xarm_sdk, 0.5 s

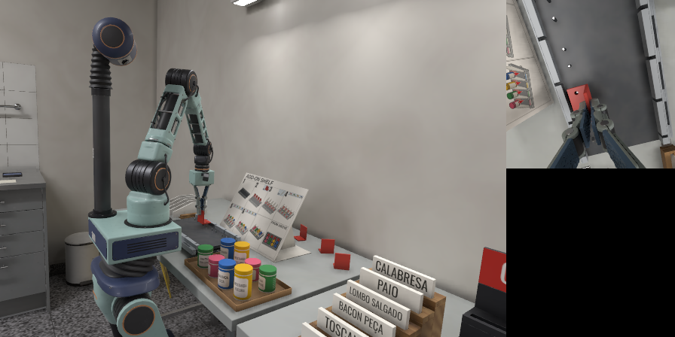R 358 265 966, 0 1 -100, -100 1 0, 4. Base. Camera -341 -1060 1382, 59 80 -14, 81 -59 5
arm.set_servo_cartesian([358.4, 265.0, 966.1, -179.7, 0.8, -90.7])
arm.set_gripper_position(22)
base.move(0.0, 0.0, 0.0)

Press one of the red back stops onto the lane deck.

arm.set_servo_cartesian([358.7, 266.3, 956.7, -179.4, 0.5, -90.2])
arm.set_gripper_position(0)
